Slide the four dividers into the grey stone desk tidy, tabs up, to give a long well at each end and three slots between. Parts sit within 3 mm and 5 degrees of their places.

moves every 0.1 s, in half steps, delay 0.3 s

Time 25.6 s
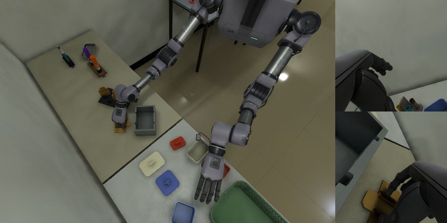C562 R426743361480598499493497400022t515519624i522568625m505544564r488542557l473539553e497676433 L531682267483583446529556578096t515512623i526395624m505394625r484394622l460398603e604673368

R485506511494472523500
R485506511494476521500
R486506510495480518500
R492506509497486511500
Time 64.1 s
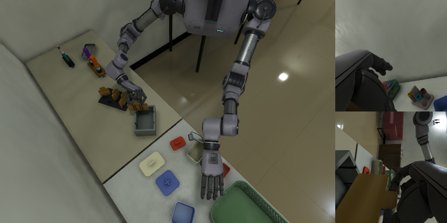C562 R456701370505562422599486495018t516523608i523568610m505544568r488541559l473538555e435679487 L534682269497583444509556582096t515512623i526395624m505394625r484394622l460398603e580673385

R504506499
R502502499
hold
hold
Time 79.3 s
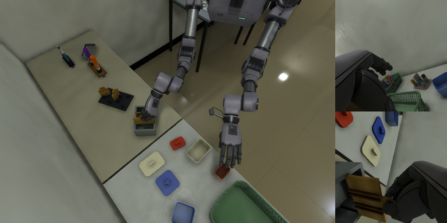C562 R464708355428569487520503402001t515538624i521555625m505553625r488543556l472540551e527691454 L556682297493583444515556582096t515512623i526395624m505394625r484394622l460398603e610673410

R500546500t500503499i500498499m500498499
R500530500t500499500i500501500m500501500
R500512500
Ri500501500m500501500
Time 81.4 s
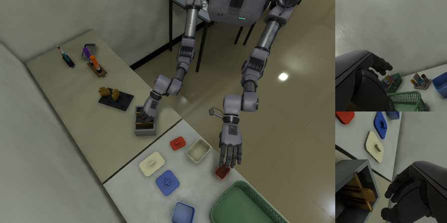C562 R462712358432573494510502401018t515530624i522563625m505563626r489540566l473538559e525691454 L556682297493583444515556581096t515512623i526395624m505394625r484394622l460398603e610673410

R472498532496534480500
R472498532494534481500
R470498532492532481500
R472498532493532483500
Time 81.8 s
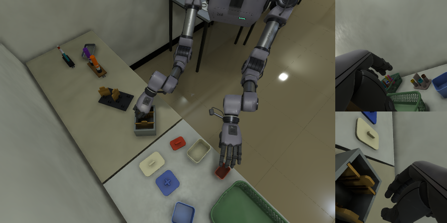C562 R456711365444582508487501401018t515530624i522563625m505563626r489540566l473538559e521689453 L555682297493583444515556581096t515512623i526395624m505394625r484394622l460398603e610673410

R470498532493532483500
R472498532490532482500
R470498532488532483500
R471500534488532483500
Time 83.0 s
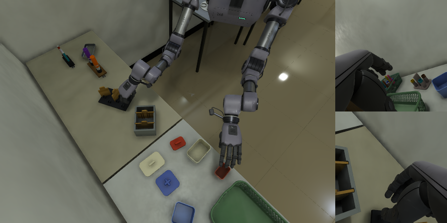C562 R441711385486598512427498431018t515530624i522563625m505563626r489540566l473538559e504690462 L556682297493583444515556582096t515512623i526395624m505394625r484394622l460398603e610673410

R473500535483530493500
R474500537481532493500
R474500537481532493500
R476502537480532496500
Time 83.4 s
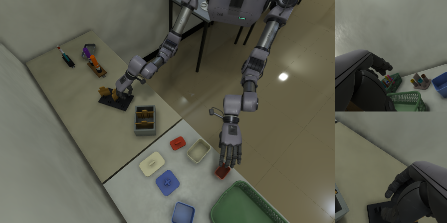C562 R435711392495600501413496450018t515530624i522563625m505563626r489540566l473538559e499692470 L555682297493583444515556582096t515512623i526395624m505394625r484394622l460398603e610673410

R475500535480530498500
R475500535480530498500
R475500535480530498500
R476502537481532500500
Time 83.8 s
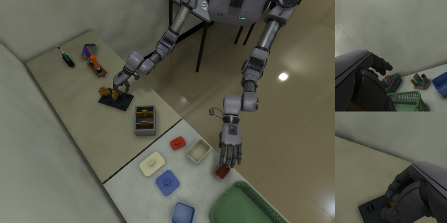C562 R429711400499599486403495475018t515530624i522563625m505563626r489540566l473538559e494693479 L555682297493583444515556582096t515512623i526395624m505394625r484394622l460398603e610673410

R476502537480532502500
R476502537480532504500
R476500537480530504500
R477502534480530504500
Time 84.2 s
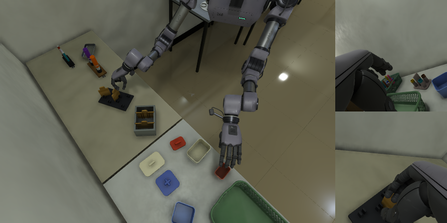C562 R425711406496596474400494495018t515530624i522563625m505563626r489540566l473538559e491694487 L555682297493583444515556582096t515512623i526395624m505394625r484394622l460398603e610673410

R477502534481532506500
R479502534483530507500
R482504531485526507500
R488506521489520505500
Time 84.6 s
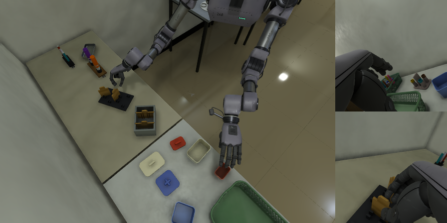C562 R419711414485591461402493521018t515530624i522563625m505563626r489540566l473538559e489695496 L555682297493583444515556582096t515512623i526395624m505394625r484394622l460398603e610673410

R491506511493514504500
R497506503
R497504503
R499502503500500500500
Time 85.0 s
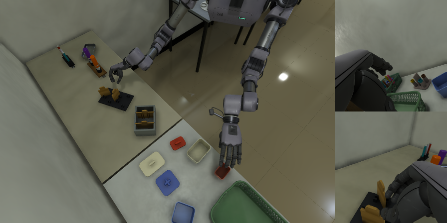C562 R414711420473585455409492540018t515530624i522563625m505563626r489540566l473538559e489696500 L555682297493583444515556582096t515512623i526395624m505394625r484394622l460398603e610673410

hold
hold
R493510485
R487518471
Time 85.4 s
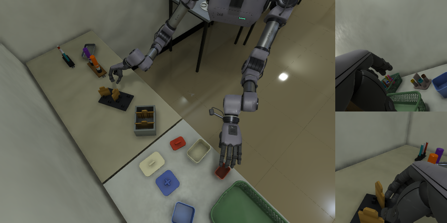C562 R414712420471584455410492542018t515530624i522563625m505563626r489540566l473538559e489696501 L555682297493583444515556582096t515512623i526395624m505394625r484394622l460398603e610673410

R484524461
R484528461
R489530470
R492530481t500502500i500499500m500498500
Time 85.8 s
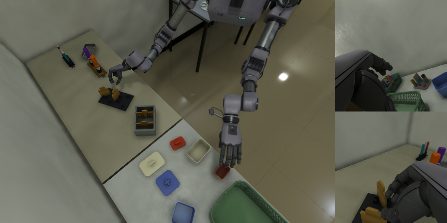C562 R412714418471585455410492542018t515530624i522563625m505563626r489540566l473538559e490696497 L555682297493583444515556582096t515512623i526395624m505394625r484394622l460398603e610673410

R498526492t500505500i500495500m500494500
R499524498
R501516502t500505500i500495500m500494500
Rt500504500i500495500m500494500
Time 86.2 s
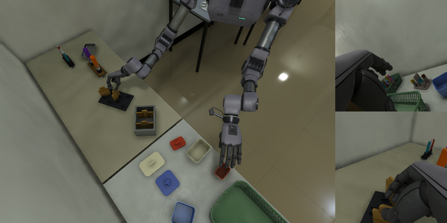C562 R410720411471585455410492542018t515531624i522563625m505563626r489540566l473538559e492696489 L556682297493583444515556581096t515512623i526395624m505394625r484394622l460398603e610673410

Rt500504500i500495500m500494500
Rt501500500i499495500m500499499
Rt501504498i500499499m500497498
Rt501510496i500497498m500495497r500500498l500500498
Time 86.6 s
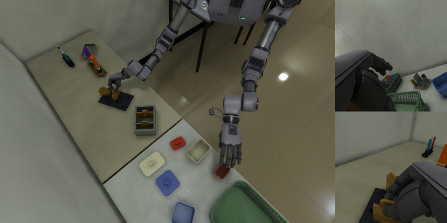C562 R410723411471585455410492542006t515536624i521558625m505556626r489540566l473538559e493696489 L556682297493583444515556582096t515512623i526395624m505394625r484394622l460398603e610673410

R500498500t501516495i500495498m500493497r500500497
R499480498t501515495i499493498m500493497r500500497l500500497
R500458500r500500497
R503430503500498500500r500500497l500500498
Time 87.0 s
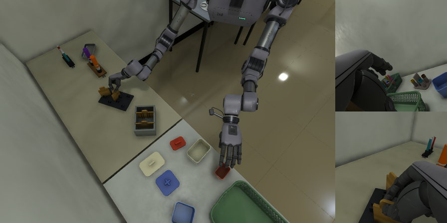C562 R410723411471584455410492542003t515537624i521555625m505553625r489540566l473538559e493696489 L556682297493583444515556582096t515512623i526395624m505394625r484394622l460398603e610673410

R510414512500496500500r500500497l500500498
R524408530500492500500i499493497r500500497l500500498
R538416549500490500500
R551430562499486498500r500501497l500501498
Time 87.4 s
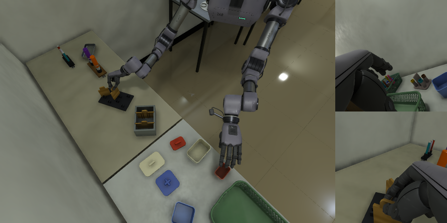C562 R410718411471584455410492542001t515538624i521555626m505553626r489541562l473538556e491695490 L556682297493583444515556582096t515512623i526395624m505394625r484394622l460398603e610673410

R553446563499484498500
R540474548501486497500
R525496528r500501499l500501498
R512504511
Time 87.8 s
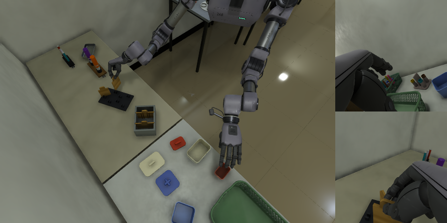C562 R417698420474584452407492536001t515538624i521555625m505553626r488541558l473538554e484693503 L556682297493583444515556582096t515512623i526395624m505394625r484394622l460398603e610673410

R505502503500498500500
hold
hold
hold
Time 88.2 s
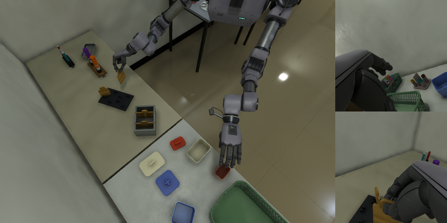C562 R424695427478585451405492530001t515538624i521555625m505553626r488542556l472539551e479688516 L556682297493583444515556582096t515512623i526395624m505394625r484394622l460398603e610673410

hold
B501501504
B503503516
B505506534
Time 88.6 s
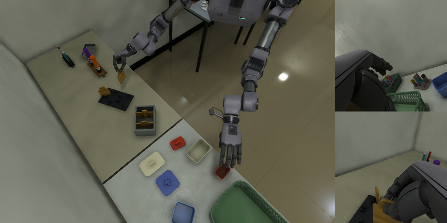C562 R424695427478585451405492529001t515538624i521555625m505553626r488542556l472539551e479688517 L556682297493583444515556582096t515512623i526395624m505394625r484394622l460398603e610673410

B508509550
B510512562
B510514567
B510514569
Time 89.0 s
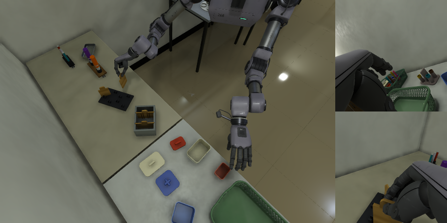C562 R429695415481585450403492523001t515538624i521555625m505553626r488542556l472539551e479688510 L569682293497583444510556582096t515512623i526395624m505394625r484394622l460398603e614673409

R503502501 B509512562
B508510550
B506507537
B503504518
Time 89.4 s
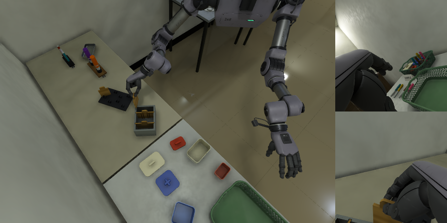C562 R454695379491585447400492504001t515538624i521555625m505553626r488542556l472539551e484688483 L614682287508583444494556583096t515512623i526395624m505394625r484394622l460398603e635673409

hold
hold
hold
hold
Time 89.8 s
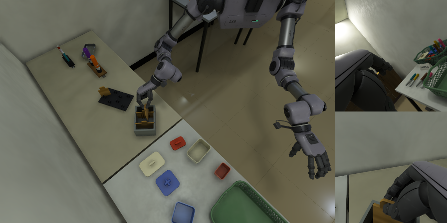C562 R467695364496585447400492495001t515538624i521555625m505553626r488542556l472539551e489688467 L636682287512583445486556582096t515512623i526395624m505394625r484394622l460398603e648673411

hold
hold
hold
R502506499501498504500
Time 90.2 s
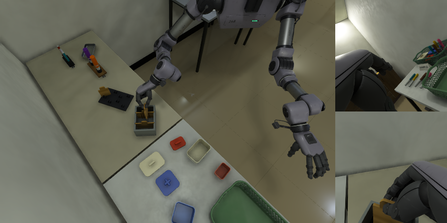C562 R466695365496585447400492495001t515538624i521555625m505553626r488542556l472539551e488688468 L634682287512583445486556582096t515512623i526395624m505394625r484394622l460398603e647673411

R504512499502496508500
R504516499502496506500
R502514499
R499514498
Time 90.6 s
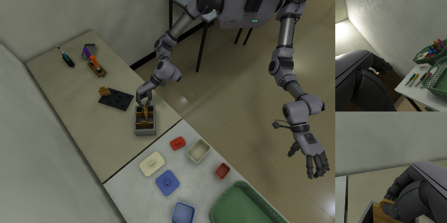C562 R466695365495585447401491495001t515538624i521555625m505553626r488542556l472539551e489689468 L634682287512583445486556582096t515512623i526395624m505394625r484394622l460398603e647673411

R500518500
R500524500
R500526500
R500528500
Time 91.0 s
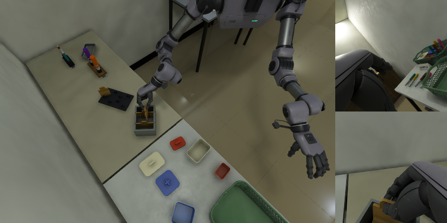C562 R467699364494585448401489493001t515538624i521555625m505553626r488542556l472539551e491691469 L634682287512583445486556582096t515512623i526395624m505394625r484394622l460398603e647673411

R500528500
R500530500
R500530500
R500542500
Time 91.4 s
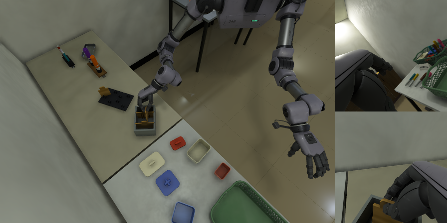C562 R467704364494585447401489493001t515538624i521555625m505553626r488542556l472539551e494693470 L635682287513583445486556582096t515512623i526395624m505394625r484394622l460398603e647673411

R500556500
R500562500
R501560502t501510497i500494498m500495498l500501500
R500544500t500503499i500498499m500498499
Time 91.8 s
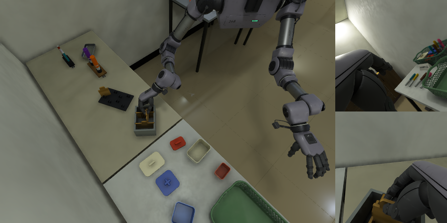C562 R467712364494585448401489493001t515538624i521555625m505553626r488542556l472539551e497695471 L634682287513583445486556582096t515512623i526395624m505394625r484394622l460398603e647673411

R500526500t500499500i500501500m500501500l500499500
R500510500l500499500
Ri500501500m500501500
Rt500499500i500501500m500501500
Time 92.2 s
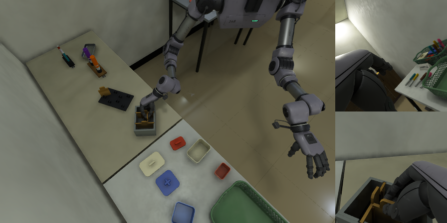C562 R467722365494585448401489493002t515537624i521555625m505554626r488542556l472540551e502699473 L635682287513583445486556582096t515512623i526395624m505394625r484394622l460398603e647673411

Rt500497500i500503500m500503500
Rt500493500i501507500m500508500r500499503l500499502
Rr500499505l500499504
Rt500497500r500499505l500498505
Rm500502499r500499506l500499505
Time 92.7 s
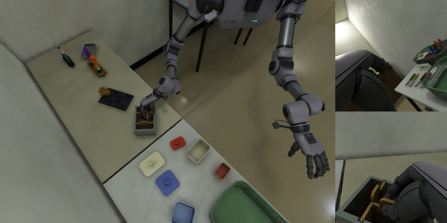C562 R467724365494585447401489493007t515535624i521557625m505556626r488542556l472539551e502699473 L635682287513583445486556582096t515512623i526395624m505394625r484394622l460398603e647673411

Rr500499505l500500504
R500498500l500500503
R500488500
R500474500
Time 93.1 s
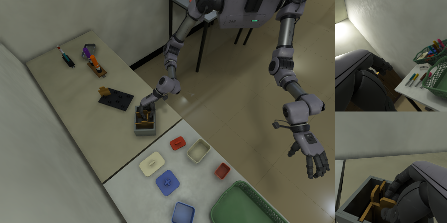C562 R467724365494585447401489493019t515530624i522564625m505563626r489541562l473537556e502699473 L635682287513583445486556582096t515512623i526395624m505394625r484394622l460398603e647673411

R495456504500502500500
R485440511500508500500
R470442524502518499500
R452464540502528499500
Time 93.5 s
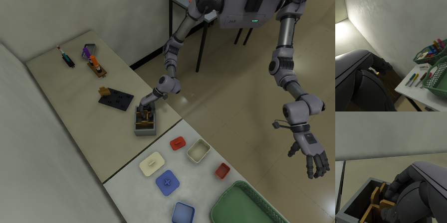C562 R467721365494585447401489493019t515530624i522564625m505564625r489540566l473537559e501698473 L635682287513583445486556582096t515512623i526395624m505394625r484394622l460398603e647673411

R439488552502534499500
R436498556502536499500
R434500556502538499500
R433498554502538499500
